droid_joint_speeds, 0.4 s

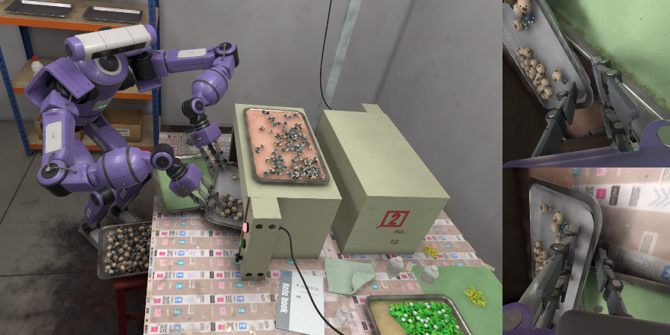R joints 91 59 -34 96 -119 68 -74, 796 -93 49, 56 36 -74, -62 -40 -67, 31. L joints 139 71 -100 122 -121 71 9, 674 100 51, 59 3 -80, -79 -15 -59, 28. Torso joints 206. Camera 1351 -812 941, -40 68 -61, 80 59 13

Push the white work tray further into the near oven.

[0.00, 0.00, 0.00, -0.01, 0.00, -0.01, -0.01, 1.00, -0.01, 0.00, 0.00, -0.01, 0.00, -0.01, -0.01, 1.00, 0.000]
